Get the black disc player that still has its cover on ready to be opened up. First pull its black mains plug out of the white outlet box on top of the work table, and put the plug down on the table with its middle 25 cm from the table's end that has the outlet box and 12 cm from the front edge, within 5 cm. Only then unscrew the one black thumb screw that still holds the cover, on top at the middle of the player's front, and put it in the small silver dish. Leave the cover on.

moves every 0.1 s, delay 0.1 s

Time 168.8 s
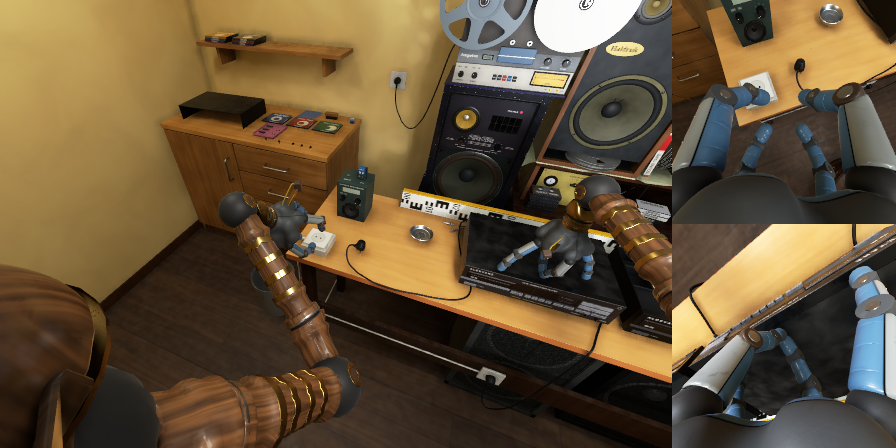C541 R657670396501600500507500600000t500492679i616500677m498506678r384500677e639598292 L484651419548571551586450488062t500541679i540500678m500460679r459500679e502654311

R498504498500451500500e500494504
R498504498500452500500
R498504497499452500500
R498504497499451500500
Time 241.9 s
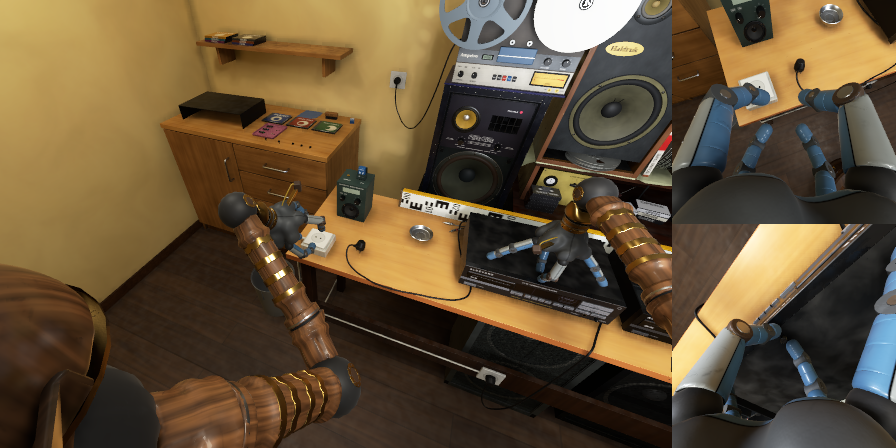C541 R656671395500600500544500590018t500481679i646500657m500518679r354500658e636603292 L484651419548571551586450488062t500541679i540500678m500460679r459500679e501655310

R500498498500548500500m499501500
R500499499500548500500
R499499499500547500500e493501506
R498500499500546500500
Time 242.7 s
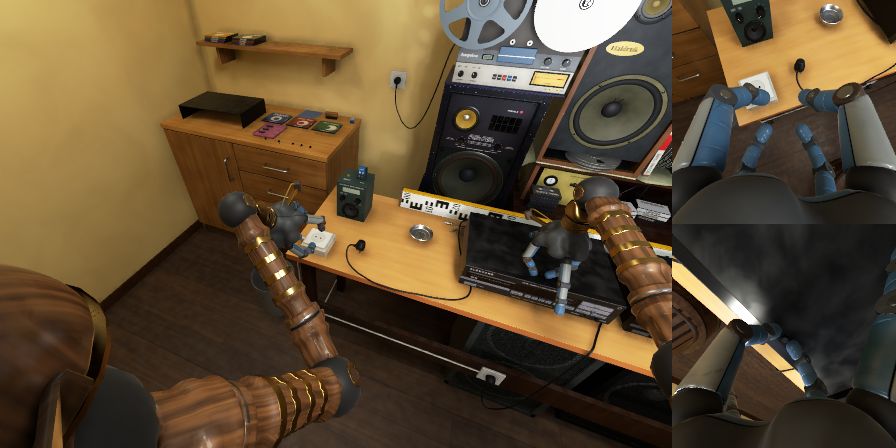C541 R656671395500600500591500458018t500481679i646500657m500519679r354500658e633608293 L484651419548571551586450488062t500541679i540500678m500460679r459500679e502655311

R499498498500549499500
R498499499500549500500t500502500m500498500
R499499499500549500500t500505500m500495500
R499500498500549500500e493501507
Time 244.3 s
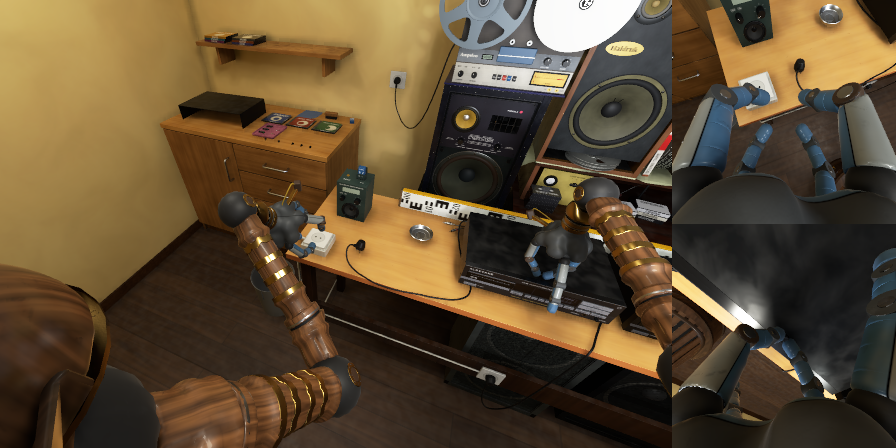C541 R656671395500600500599500485004t500488678i633500668m498512679r369500668e635606293 L484650419548571551586450488062t500541679i540500678m500460679r459500679e501654311

R498499501500453500500i492500505r507500504
R498499501500452500500i492500505r507500504e501490504
R497498500500452501500i491500505r507500504
R497498500500453501500
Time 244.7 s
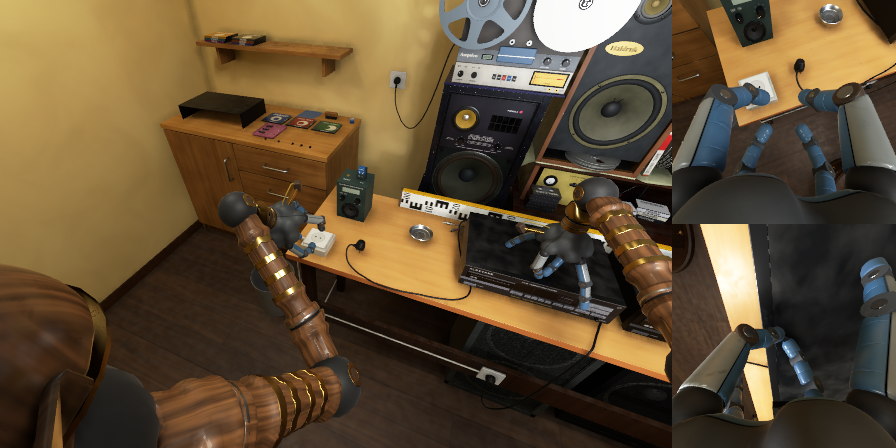C541 R657671395501600500584499554004t500488678i624500674m498512679r377500673e637603292 L484650419548571551586450488062t500541679i540500678m500460679r459500679e502654311

R497499500500453501500m504487492r506500503
R496499500500452500500e500491504
R496499500500452500500i498500501m505487492r504500502e499491505
R496498500500452501500e498492504
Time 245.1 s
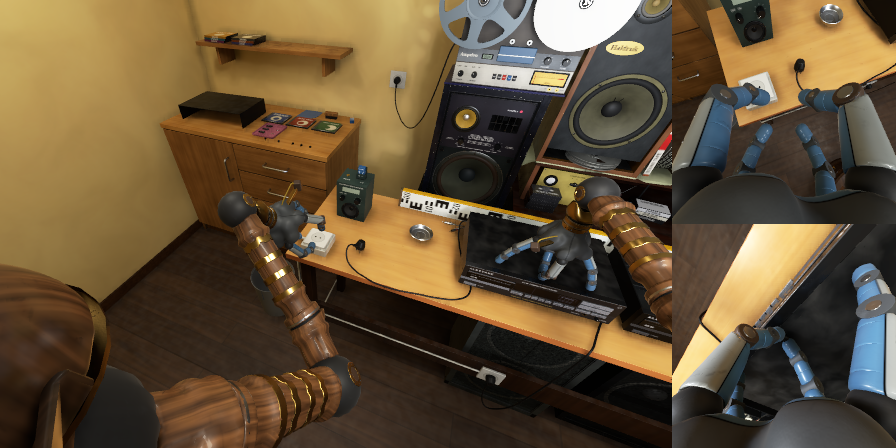C541 R657671395501600500536500593004t500488678i619500676m498512679r382500676e638601292 L484650419548571551586450488062t500541679i540500678m500460679r459500679e501654311

R495498499500453501500e499493504
R496499499500453500500
R496499499500452500500
R496498499500452500500
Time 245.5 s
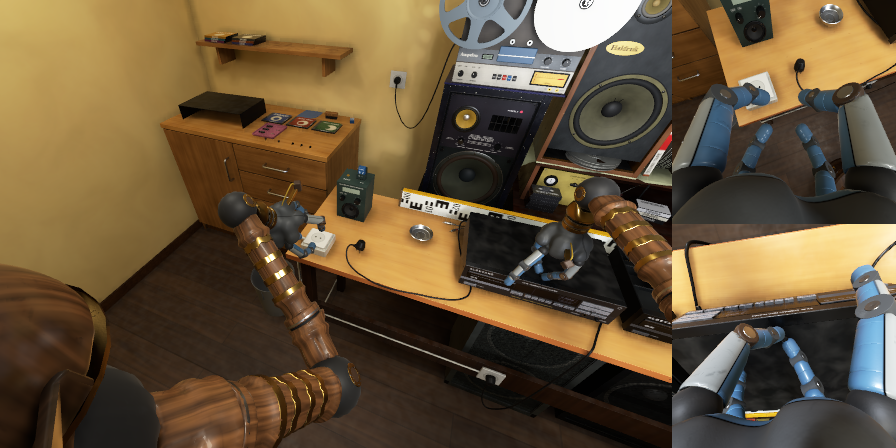C541 R657671395501600500465500594004t500488678i618500677m498512679r384500677e639599291 L484651419548571551586450488062t500541679i540500678m500460679r459500679e501655310

R496498498500452500500
R496499498500453500500e499493505
R497499498499453500500e498491506
R497498498499452500500t499507496i499500500m506489493
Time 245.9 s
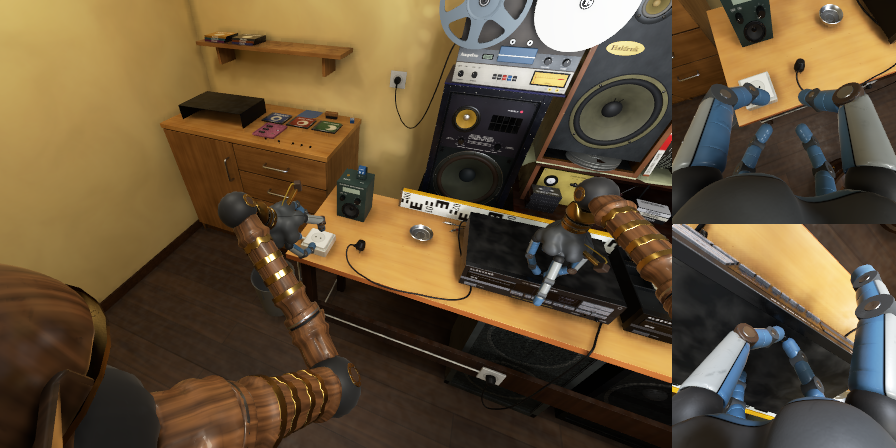C541 R657671395501600500408501539005t500487679i617500677m499511678r385500677e640596291 L484651419548571551586450488062t500541679i540500678m500460679r459500679e501655310

R497498498500452501500
R497499497500453501500t499508496i499500500m505489494
R498499497500453500500e498494504
R499499497500453500500
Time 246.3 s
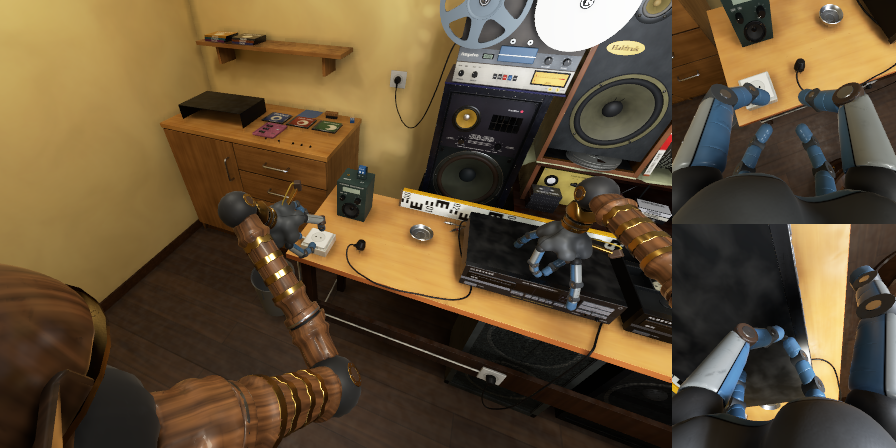C541 R656671395500600500403500476005t500487679i616500677m501511678r385500677e641595291 L484650419548571551586450488062t500541679i540500678m500460679r459500679e502654310

R499499497500453500500
R499499498500453500500t499507496i499500500m502491495e499488506 L499500499
R500499498500467500500t500503498i499500500m501496498
R501498498500486500500t500499500i501500500m499500500
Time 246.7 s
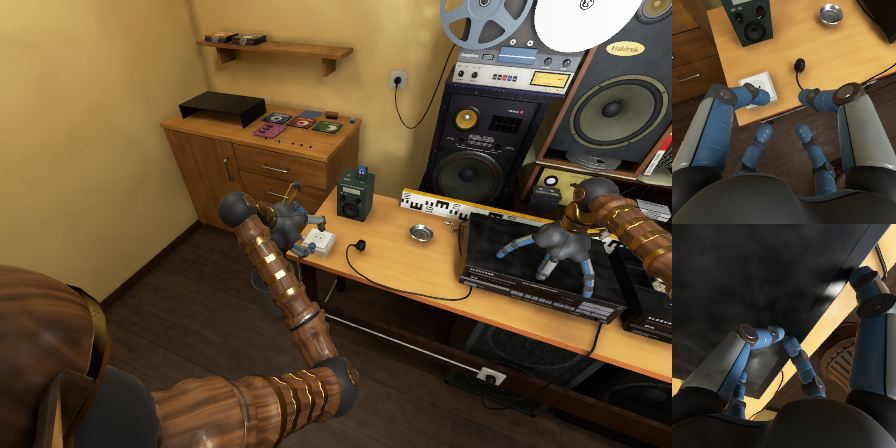C541 R656671395500600500443500418004t500487679i616500677m502511678r385500677e642592291 L484651419548571551586450488062t500541679i540500678m500460679r459500679e502655310

R500499498i501500500m499501500
Rt500498500m500502500
Rt500498500m500502500
Rt500496500m501504500
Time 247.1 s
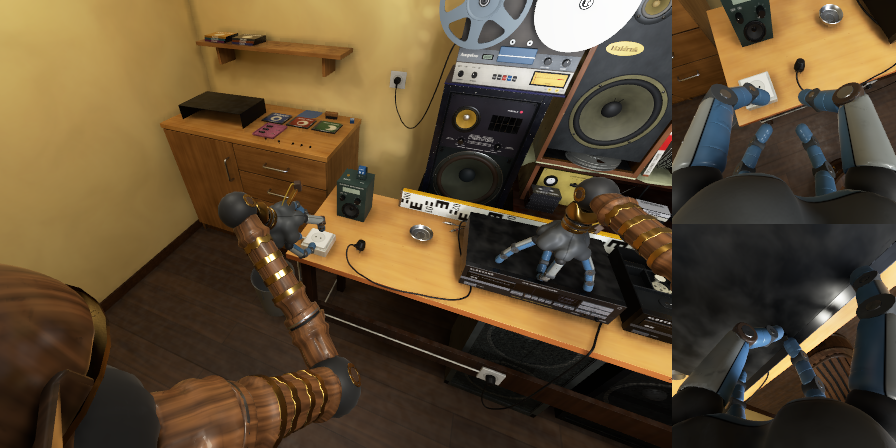C541 R656671395500600500454500411008t500485679i616500677m501513679r385500677e642591291 L484651419548571551586450488062t500541679i540500678m500460679r459500679e502655310

Rt500495500i514500492m500505500r485500492
Rt500497500i517500491r480500489
R499499499t500499500i520500487m499503500r477500486
Rt500501500i516500489r483500488
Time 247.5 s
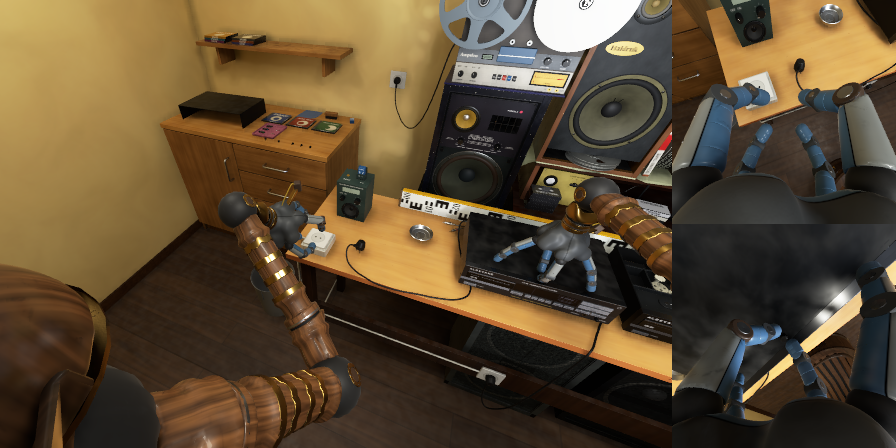C541 R656671395500600500454500411017t500480679i626500672m501517679r374500672e642591291 L484651419548571551586450488062t500541679i540500678m500460679r459500679e501655311

Ri513500490r489500491
Ri509500493r493500494
Ri505500496
hold
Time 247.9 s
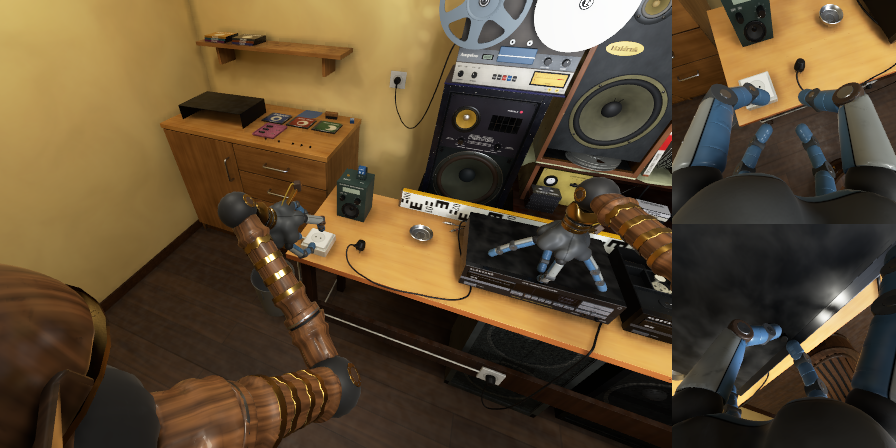C541 R656671395500600500454500411018t500481679i645500659m500518679r356500659e642591291 L484651419548571551586450488062t500541679i540500678m500460679r459500679e501655311

Rr499500499
Rr499500499
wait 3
R499499498500520500500
R499499498500541500500
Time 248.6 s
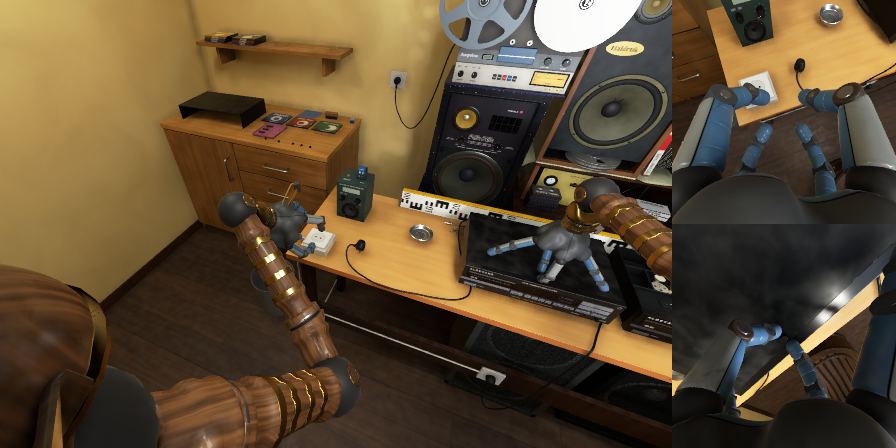C541 R656671395500600500443500418018t500481679i646500658m500518679r354500657e642591291 L484651419548571551586450488062t500541679i540500678m500460679r459500679e501655311

R499499499500548500500
R499499499500547500500
R499499499500547500500
R499499499500547500500
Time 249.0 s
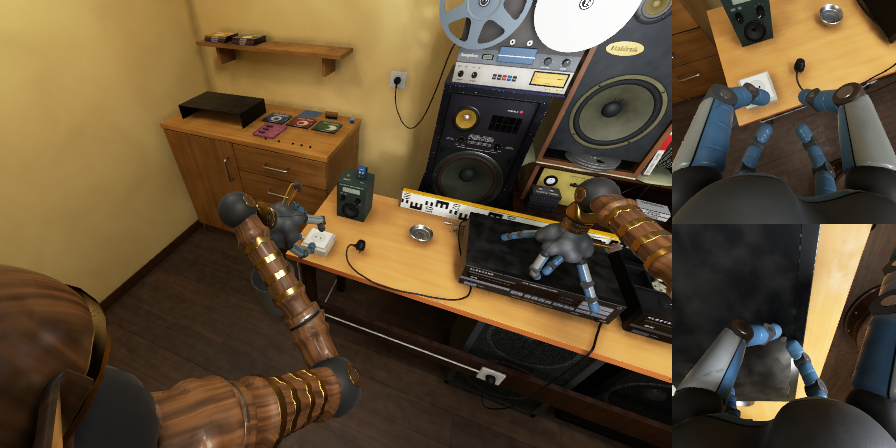C541 R657671395500600500403500476017t500481679i646500658m500519679r354500657e642594291 L484651419548571551586450488062t500541679i540500678m500460679r459500679e501655310

R498499499500547500500e494501506
R498499498500547500500
R499499498500547500500
R499499499500547500500
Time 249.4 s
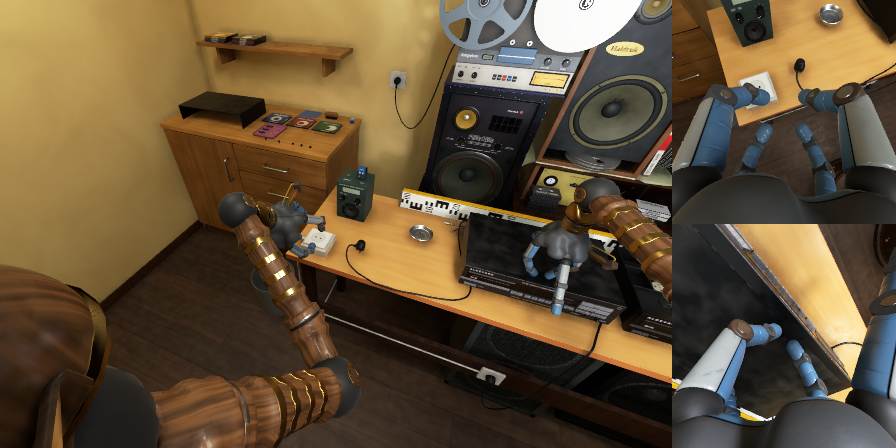C541 R656671395500600501408500539017t500482679i646500658m500519679r354500657e641595291 L484651419548571551586450488062t500541679i540500678m500460679r459500679e501655310

R499499499500547500500e494501508
R499499499500547500500
R499498499500548500500
R499499499500547500500
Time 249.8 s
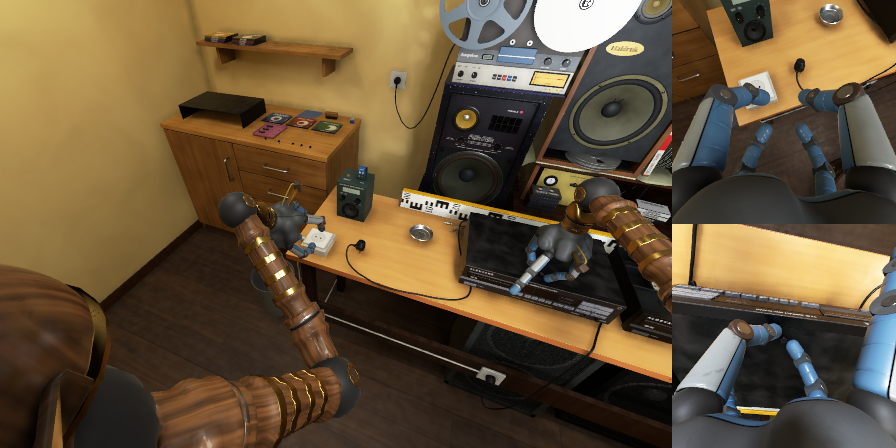C541 R656671395500600500465500594017t500482679i646500658m500519679r354500657e640598291 L484651419548571551586450488062t500541679i540500678m500460679r459500679e501655310

R499499498500547500500e494502506
R499499499500547500500
R499499499500547500500
R499499499500547500500
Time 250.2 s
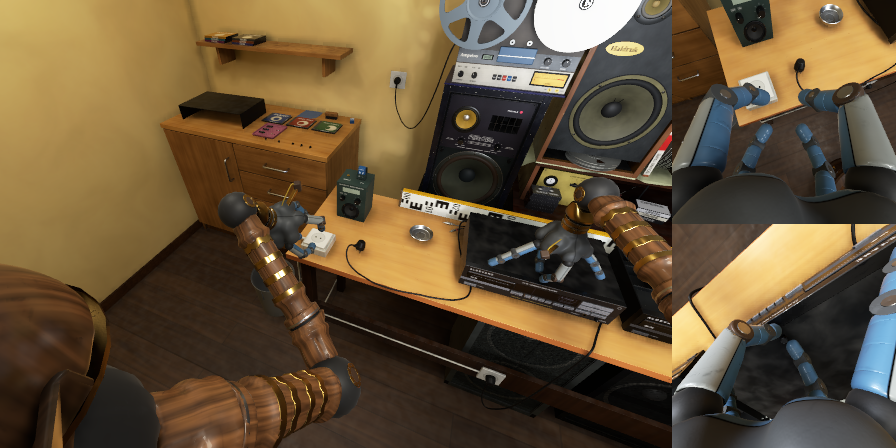C541 R657671395500600500528500596017t500482679i646500658m500519679r354500657e639599291 L484651419548571551586450488062t500541679i540500678m500460679r459500679e501655310

R498499499500547500500e494502504
R498499499500547500500
R499498499500547500500
R499499499500547500500
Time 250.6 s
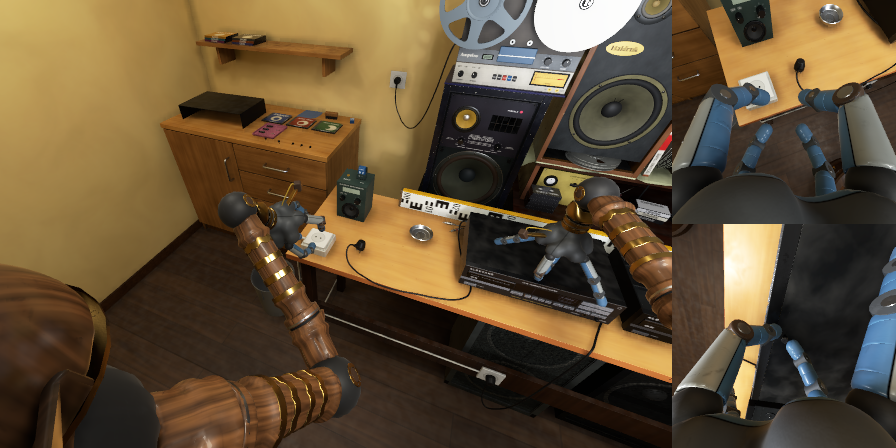C541 R656671395500600500584500553017t500482679i646500658m500519679r354500657e638601292 L484651419548571551586450488062t500541679i540500678m500460679r459500679e501655311

R499499498500547499500e494503504
R499499498500547499500
R499499499501547499500
R498499499501547500500e494503505
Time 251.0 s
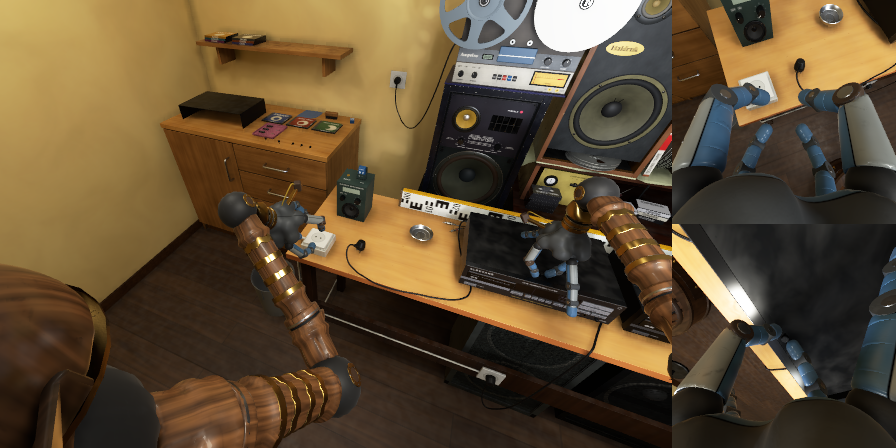C541 R657671395500600500599500484017t500482679i646500658m500519679r354500657e636604292 L484651419548571551586450488062t500541679i540500678m500460679r459500679e502655311

R498499499500547500500
R499499499500547500500
R499500499500547500500
R499498499500547499500t500503500m500497500
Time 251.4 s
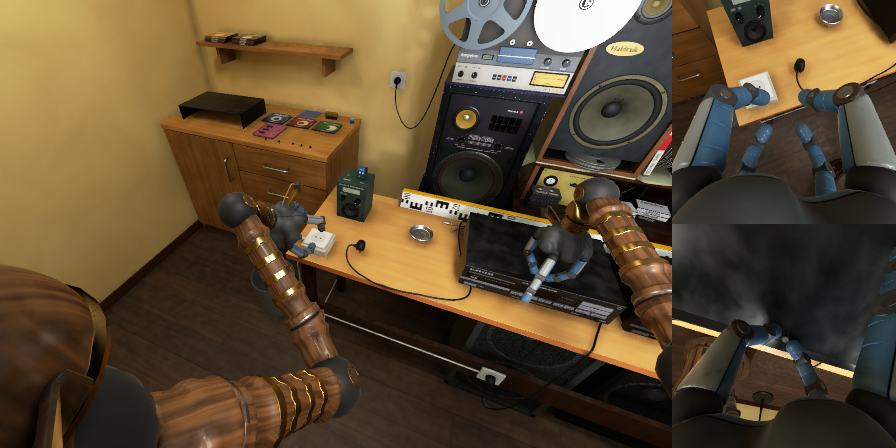C541 R657671395500600500563500422017t500482679i646500658m500519679r354500657e634607293 L484651419548571551586450488062t500541679i540500678m500460679r459500679e501655310

R499499499500548499500t500505500m500496500e486509507
R499499499500547499500t500505500m500495500
R498500499500530500500t500505500m500495500
R499499498500508500500t500501500m500495500
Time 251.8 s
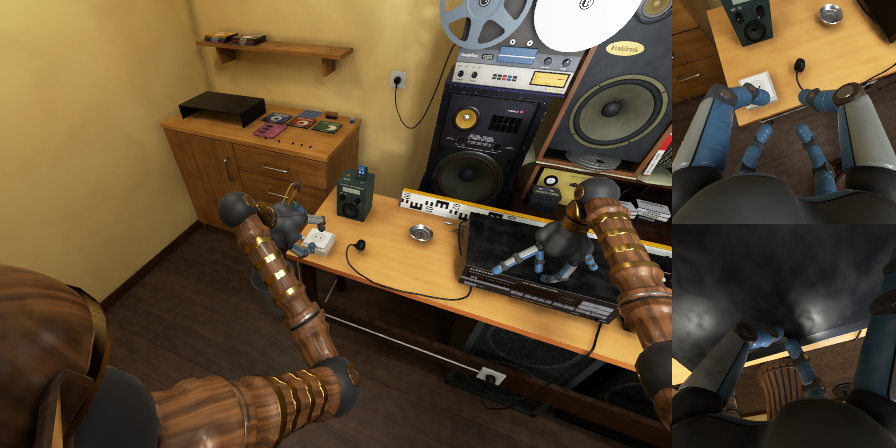C541 R657671395500600500496500400008t500486679i646500658m500514679r354500657e630611294 L484651419548571551586450488062t500541679i540500678m500460679r459500679e502655310

R499499498500482499500m500495500
R499499498500461499500t500504498m500497498
R499499499500452500500t500507496i498500502m500494495r504500503e509485501
R500499500500452500500t500510495i494500505m500490493r507500506e512480500
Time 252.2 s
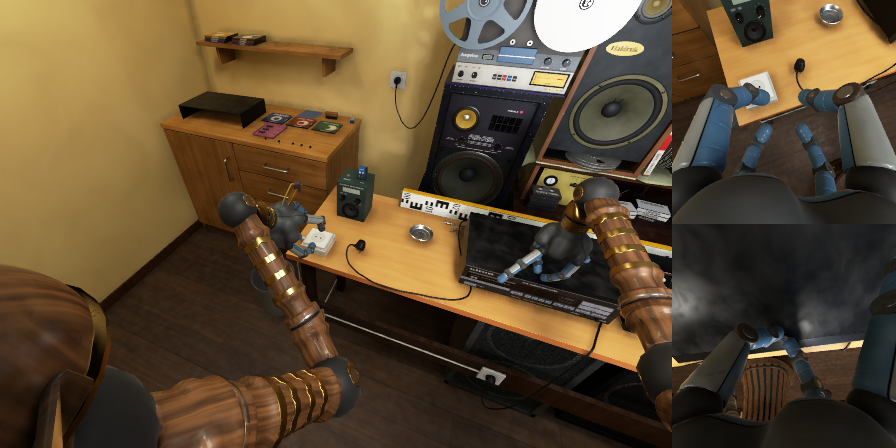C541 R656671395500600500533500406006t500487679i646500658m500513679r354500657e630611294 L484651419548571551586450488062t500541679i540500678m500460679r459500679e502655311

R500499499500453500500t500509495i491500507m500488493r508500506
R500498498500453501500t500508496i492500507m502488493r508500506
R500498499500453501500i492500506r508500506e502490503
R499498500500453500500i492500506r508500505
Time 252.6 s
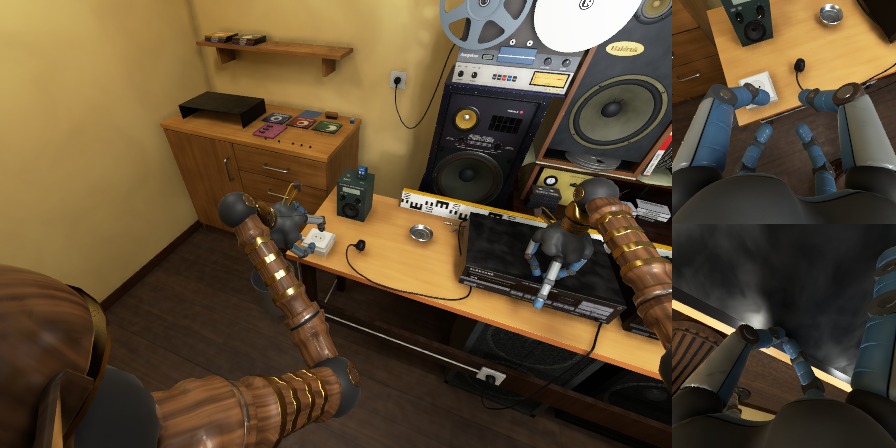C541 R657671395500600500588500452005t500488679i637500665m499513678r363500664e635606292 L484651419548571551586450488062t500541679i540500678m500460679r459500679e502655311

R499498500500453500500i492500506r508500505
R499499500500452500500i492500505r508500505e500491504
R499498500500452500500i495500503r507500504
R498498500500453500500i499500501r507500504
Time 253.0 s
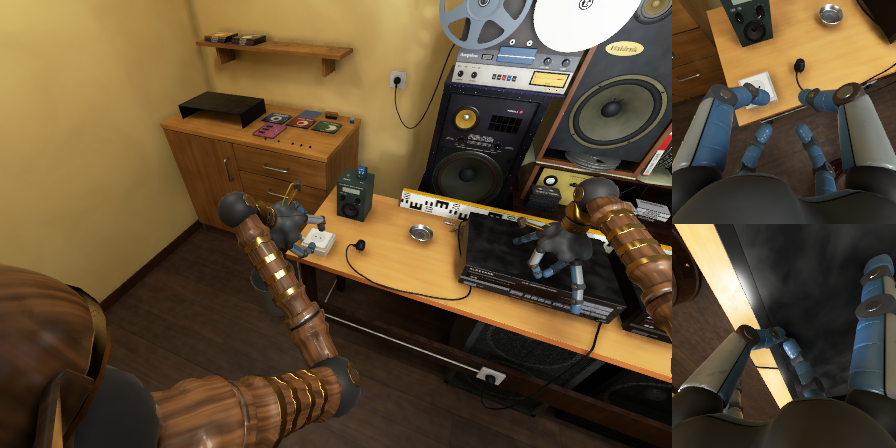C541 R657671395501600500597499523005t500489679i628500672m499513678r372500670e637603292 L484651419548571551586450488062t500541679i540500678m500460679r459500679e501655311

R498499500500453501500i497500501r507500504
R498498500500453501500e499491505
R497498500500453500500i498500501r506500503
R497498500500453500500i496500502r505500503
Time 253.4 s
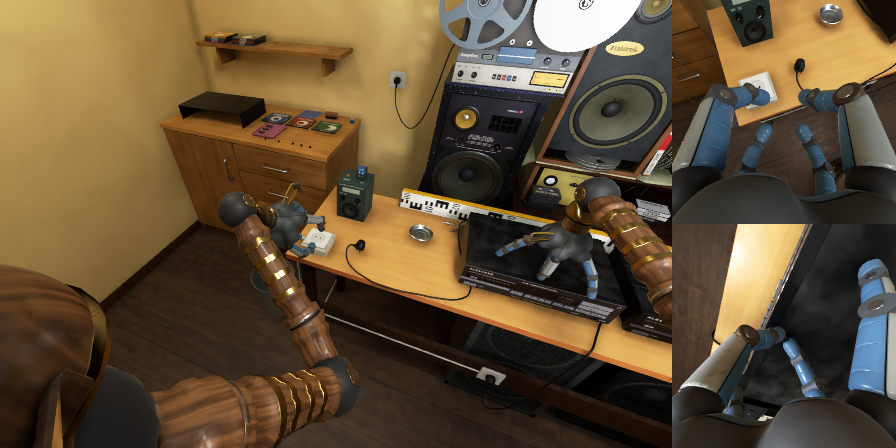C541 R657671395500600500558500581005t500489679i624500673m499513678r380500675e638601292 L484651419548571551586450488062t500541679i540500678m500460679r459500679e501655311

R497499499500452500500i495500503m503488493e500492504
R496499499500452500500i496500502
R497498499500453500500i497500501
R497498499500453501500
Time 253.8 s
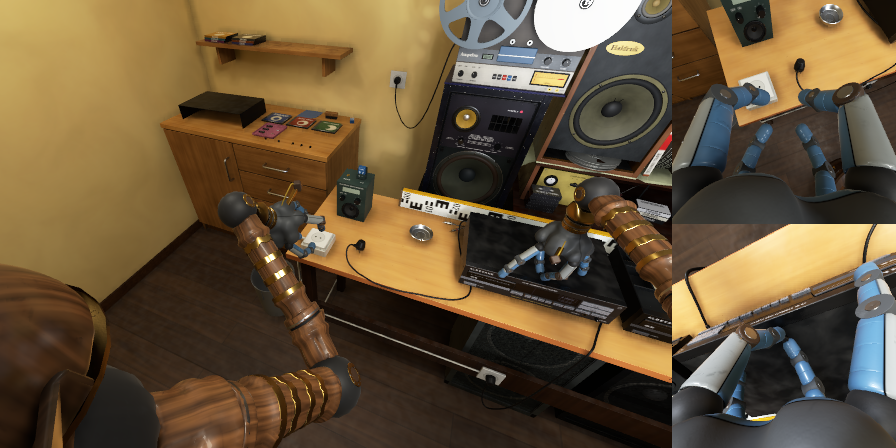C541 R657671395501600500480500598005t500489679i620500676m499513679r384500677e640598291 L484651419548571551586450488062t500541679i540500678m500460679r459500679e501655311

R496499499500453501500t499507496i498500501
R496499499500453500500t499507496i497500501e498493505
R496498498500452500500e499492504
R497499498500452500500e498494504
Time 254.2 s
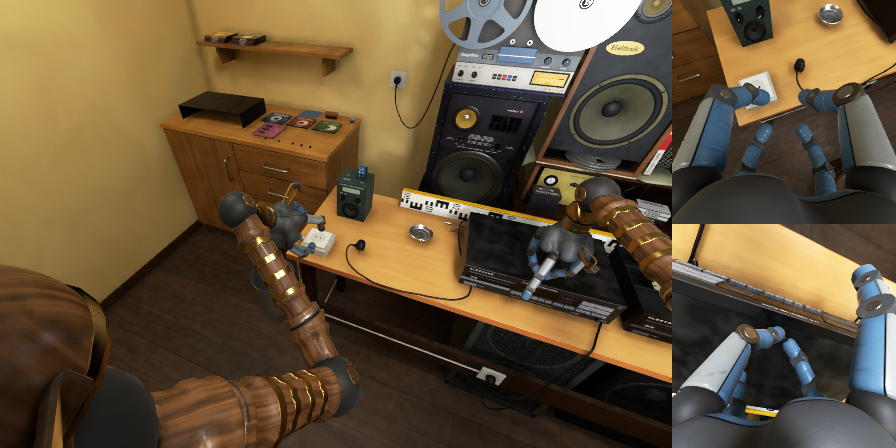C541 R657671395500600500420500560005t500488679i616500677m498513678r384500677e641596291 L484651419548571551586450488062t500541679i540500678m500460679r459500679e501655310

R497499498500453500500
R497498498500453500500t499508496m505488494
R497499498499452500500
R497499498499452500500
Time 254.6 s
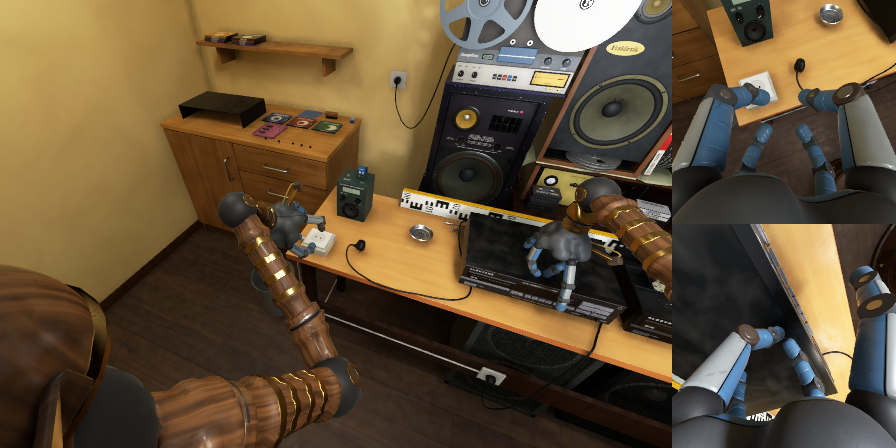C541 R657671395500600500400500501005t500488679i616500677m499512678r384500677e641595291 L484651419548571551586450488062t500541679i540500678m500460679r459500679e501655310

R498499498500453500500e497495506
R498499498500453500500
R498499498500453500500
R498499498500454500500t499508496m503491495e498493505
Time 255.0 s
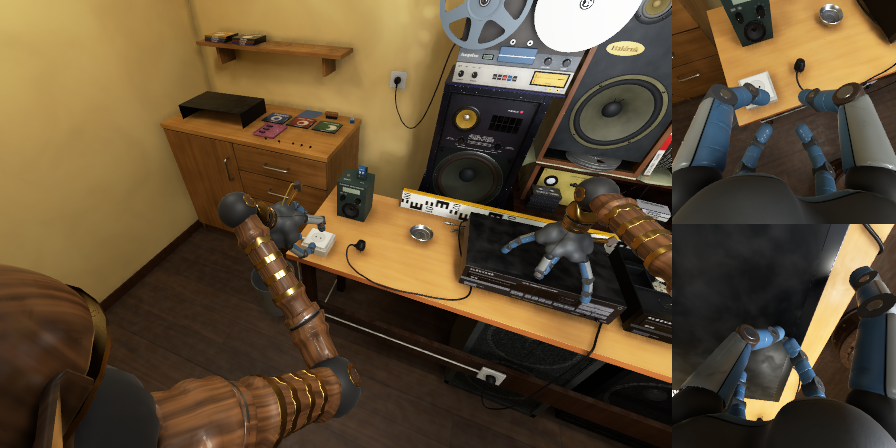C541 R657671395500600500425500434005t500487680i616500677m501512678r384500677e642593291 L484651419548571551586450488062t500541679i540500678m500460679r459500679e501655310

R499499498500469500500t500503498m501496498
R500499498500488500500t500499500m499500500
Rm499501500
R499499498t500498500m499502500
